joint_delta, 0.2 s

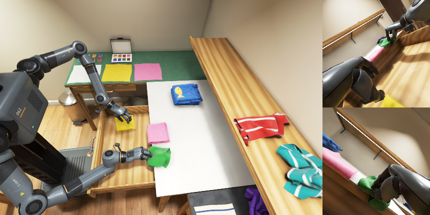R joints 19 42 -44 85 -60 -36 113, 684 -203 827, 75 -1 -66, 66 -1 75, 0, tips 16 37 124, 24 52 125, 6 53 126, -14 43 56. L joints 75 65 -116 110 -32 -32 128, 547 78 801, 32 -19 -93, -80 47 -37, 45, tips 17 -16 123, 26 -77 124, 6 -77 125, -13 -40 66. Torso joints 602. Base. Camera 656 -577 1721, 14 62 -77, 99 -15 5

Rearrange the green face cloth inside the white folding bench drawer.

R490504500514508496490500t507541478i498478489m500479486r500500500 L500500500500500500500500t500500500i500500500m500500500r500500500 B500500500
